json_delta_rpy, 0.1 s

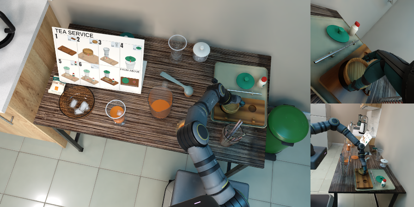R 550 -11 53, 4 0 -100, 18 -98 0, 78, tips 12 -6 104, 18 84 105, 3 85 105. Base. Camera -22 225 1363, 36 8 -93, 20 -98 -1

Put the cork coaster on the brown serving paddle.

{"arm": {"position": {"x": 2.2, "y": 0.7, "z": -1.0}, "grip": 0.79}}
